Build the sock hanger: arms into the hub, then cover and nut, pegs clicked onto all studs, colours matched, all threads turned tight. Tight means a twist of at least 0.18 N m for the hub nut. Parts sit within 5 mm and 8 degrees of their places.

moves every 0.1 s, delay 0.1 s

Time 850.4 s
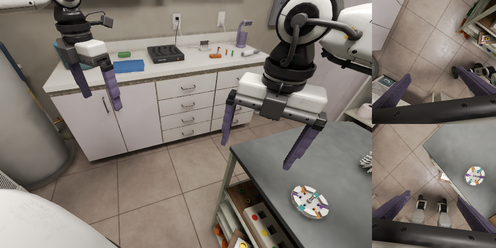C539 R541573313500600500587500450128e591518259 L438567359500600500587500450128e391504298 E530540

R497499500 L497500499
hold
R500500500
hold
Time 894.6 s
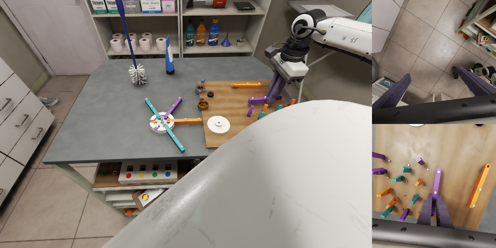C549 R582605371500600500489500599011e618536305 L359563210500600500574500567128e401501148 E458550

R460486486499490500500
R455495485499488500500
R452500484500487501500
R451503484500487501500
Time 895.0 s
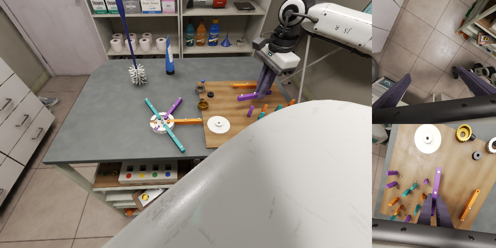C549 R566597366501600500474500597011e616535310 L359563210500600500574500567128e401501148 E458550

R452504484499488500500
R451503484499488500500
R451503484500487501500
R452503484500487501500
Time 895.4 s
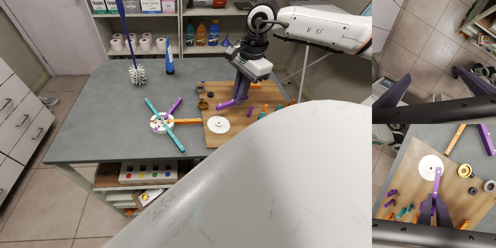C549 R544599359501600500456500590011e608533320 L359563210500600500574500567128e401501148 E458550

R452503484500488501500
R451503484500488501500
R452503484500487501500e464494525 Le500500500
R452503484500487500500
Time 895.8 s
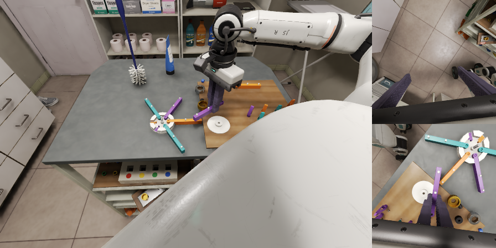C549 R523600352500600500439500580011e595532332 L359563210500600500574500567128e401501148 E458550

R452502484500488501500
R452503483499488501500
R452503484500487501500
R452503484500487500500e452497513
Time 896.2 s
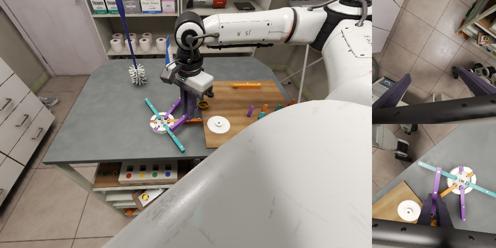C549 R501601345500600500425500566011e576530342 L359563210500600500574500567128e401501148 E458550

R452503484500488500500e450495509
R454506485500489501500e453499505
R460509487500490501500
R475514492500493501500
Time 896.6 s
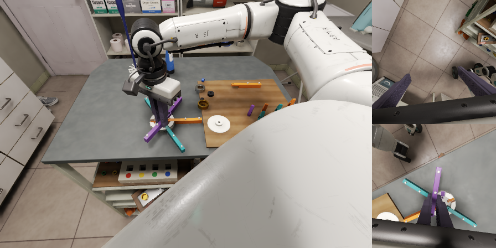C549 R480602338501600500414501551011e554528346 L359562210500600500574500567128e402501148 E458550

R489518497
R498512499500499501500
R500504500
hold
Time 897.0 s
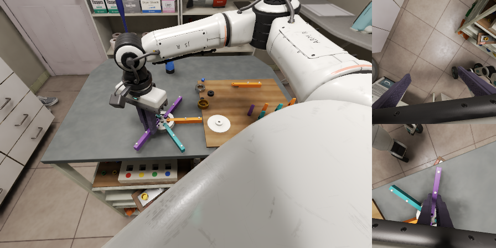C549 R473608335500600500411500545011e547530346 L359562210500600500574500567128e402501148 E458550

hold
R500505500
R500510501
R500511501
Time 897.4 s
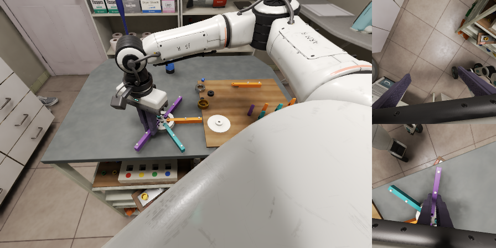C549 R473609335500600500411500545011e547531346 L359562210500600500574500567128e402501149 E458550

R500509500
R500508500
R500507500
hold
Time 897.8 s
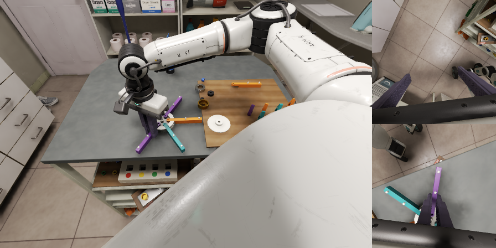C549 R473613336500600500411500545011e546533346 L359562210500600500574500567128e402501149 E458550

hold
R500501500500500500514
hold
hold
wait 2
